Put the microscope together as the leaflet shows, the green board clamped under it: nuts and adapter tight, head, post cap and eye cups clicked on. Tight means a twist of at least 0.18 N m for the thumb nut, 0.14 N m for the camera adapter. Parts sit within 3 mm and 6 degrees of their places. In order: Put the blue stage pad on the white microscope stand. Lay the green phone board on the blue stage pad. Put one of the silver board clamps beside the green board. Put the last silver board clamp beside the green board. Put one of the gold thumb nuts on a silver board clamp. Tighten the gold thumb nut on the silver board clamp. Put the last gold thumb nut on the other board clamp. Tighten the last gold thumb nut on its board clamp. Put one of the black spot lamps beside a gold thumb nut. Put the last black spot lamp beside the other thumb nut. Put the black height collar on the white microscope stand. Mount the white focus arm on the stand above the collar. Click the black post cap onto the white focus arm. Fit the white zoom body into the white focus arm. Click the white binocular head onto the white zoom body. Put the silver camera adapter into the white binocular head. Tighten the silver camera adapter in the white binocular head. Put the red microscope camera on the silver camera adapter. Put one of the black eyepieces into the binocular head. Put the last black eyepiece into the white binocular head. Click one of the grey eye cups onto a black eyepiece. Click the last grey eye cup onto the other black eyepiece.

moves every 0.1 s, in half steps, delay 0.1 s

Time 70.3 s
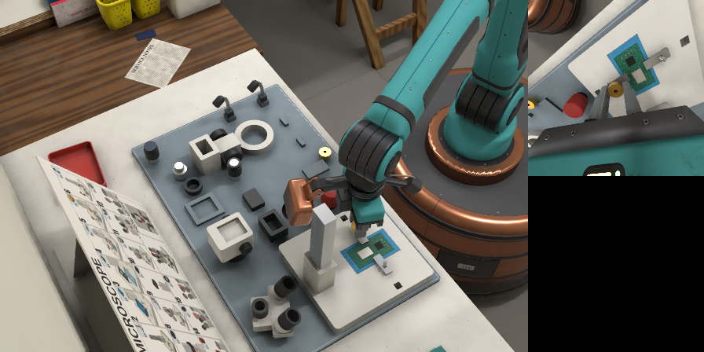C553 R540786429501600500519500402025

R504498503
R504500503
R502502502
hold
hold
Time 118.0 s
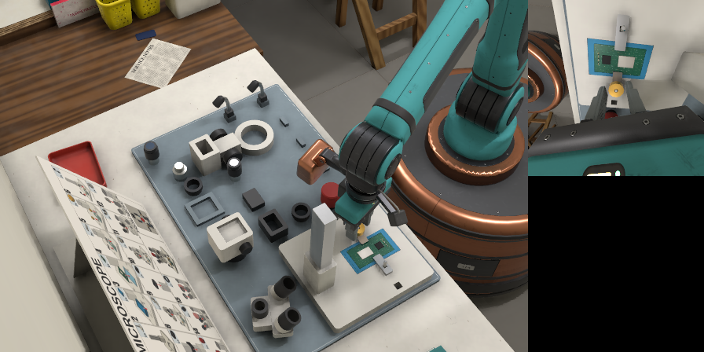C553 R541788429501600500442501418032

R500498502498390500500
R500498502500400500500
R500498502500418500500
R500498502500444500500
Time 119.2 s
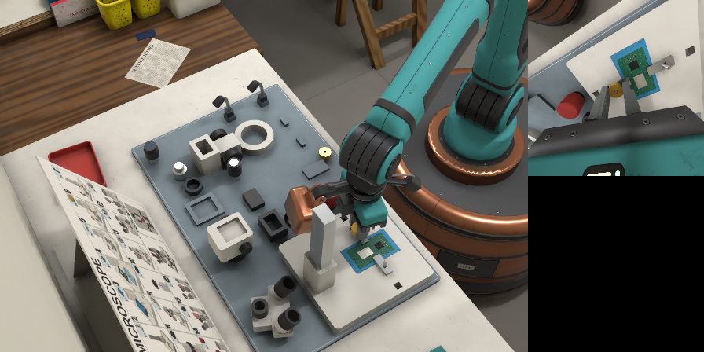C553 R541788429501600500529500404023

hold
R500498502500514500500
R500498502500538500500
R502498502500568500500
R502498502500590500500
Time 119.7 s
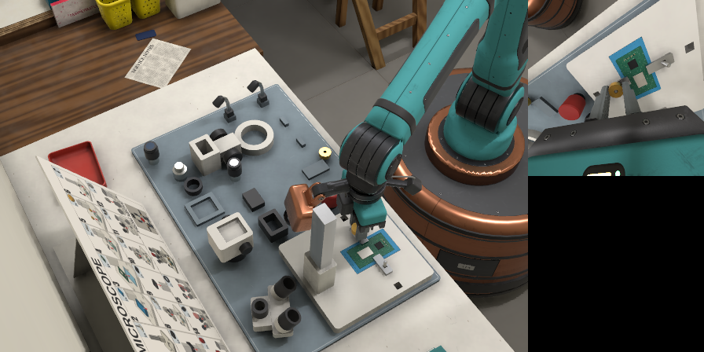C553 R541788429501600500521500402023

R502496502500604500500
R500496502500608500500
R500496502500610500500
R500494502500610500500
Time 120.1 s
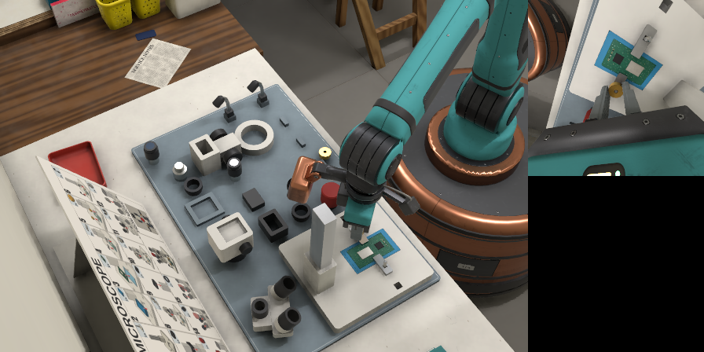C553 R541788429501600500463500407023

R500494502500610500500
R500494502500610500500
R500496502500610500500
R500496502500610500500
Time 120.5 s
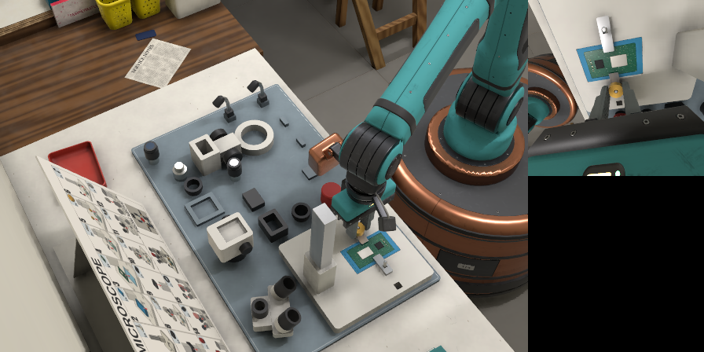C553 R541788428500600499413500450023

R500496502500600500500
R502496502500582500500
R502496502500556500500
hold
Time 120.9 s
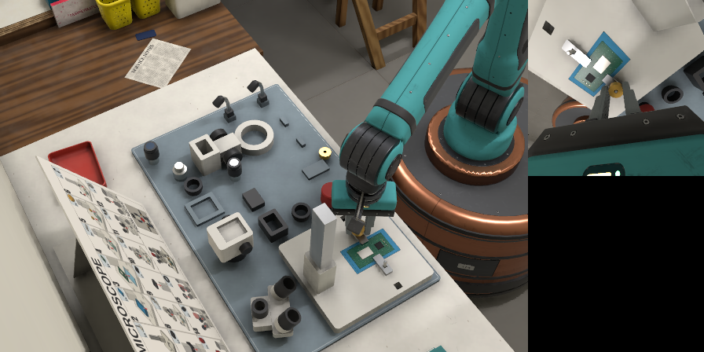C553 R541788428500600499400500510023

R502496502500510500500
hold
hold
R500496502500500500515
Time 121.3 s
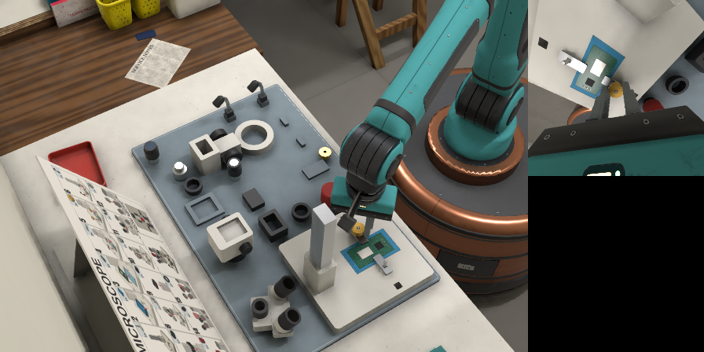C553 R541788428500600500403500522023

R502496502500500500510
hold
hold
R501498504500494500500
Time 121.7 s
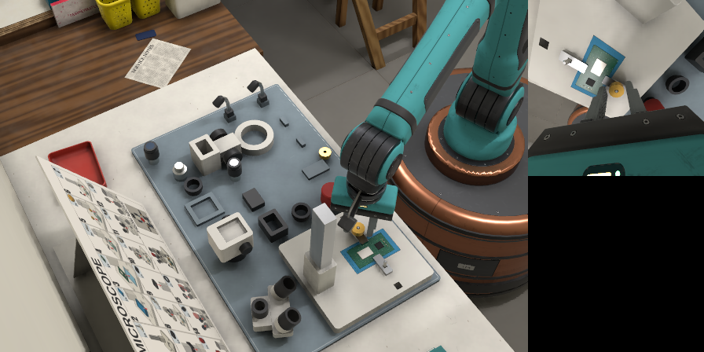C553 R541788428500600500403500523033

R501498504500472500500
R500498502500446500500
R500498502500418500500
R498498502500402500500
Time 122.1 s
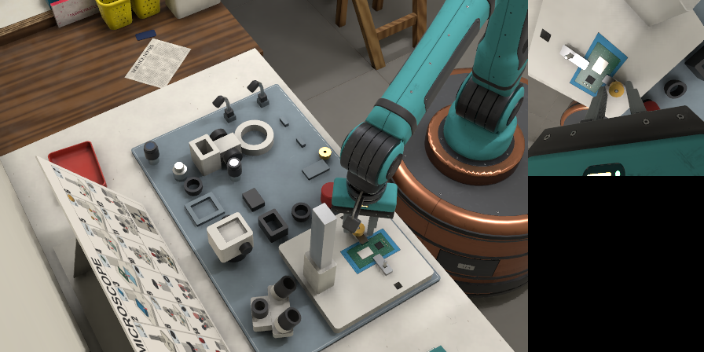C553 R541788428500600500400500509033

R500496502500394500500
R500496502500390500500
R502496500500390500500
R502498502500390500500
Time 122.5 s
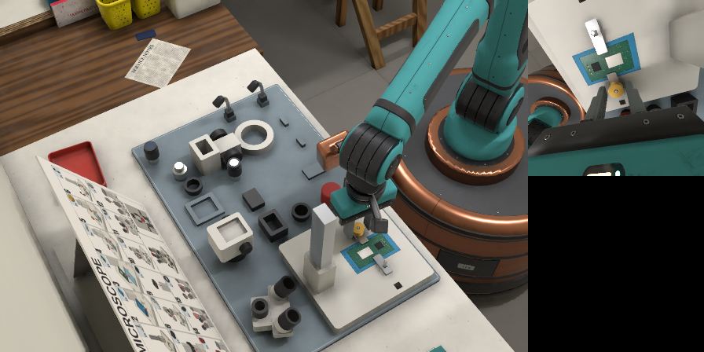C553 R541788428500600500414500449033

R502498502500390500500
R500498502498390500500
R500496502498390500500
R500496502498394500500
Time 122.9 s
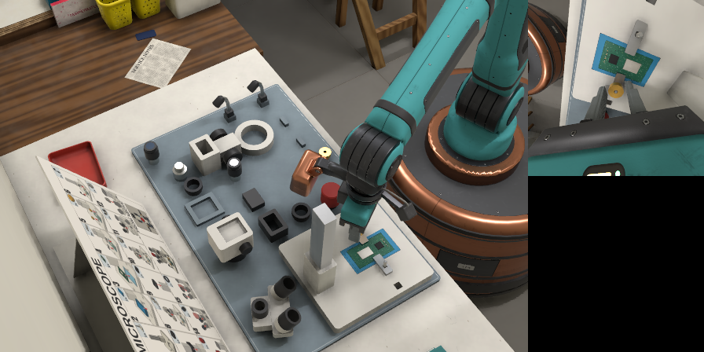C553 R541788428501600500465501406033

R501496504500408500500
R501498504500430500500
R501498504500458500500
hold
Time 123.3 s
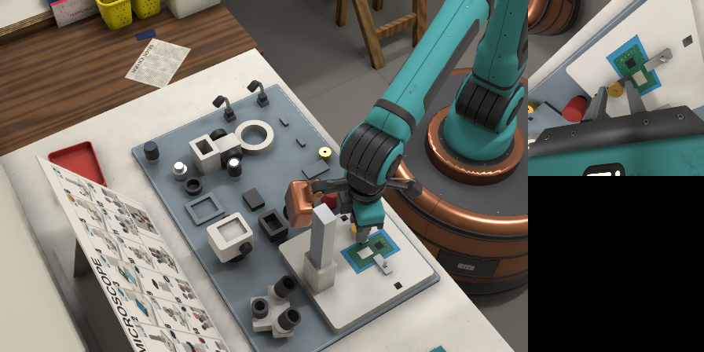C553 R541788429501600501522501402033

hold
hold
R500498502498502500467
hold
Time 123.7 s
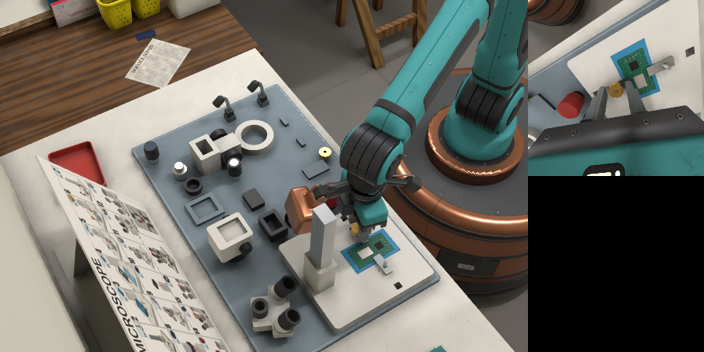C553 R541788429501600501530500405033

hold
R500496502500500500500
R500496502500504500500
R500496502500524500500
R500496502500550500500
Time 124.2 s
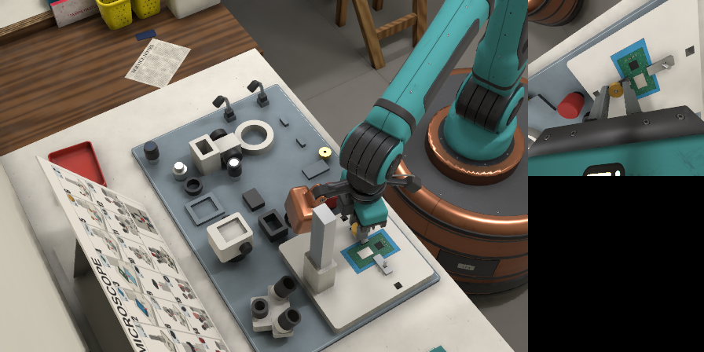C553 R541788429501600500529500404024

R500496502500576500500
R500498502500590500500
R502498502500598500500
R502498502500600500500
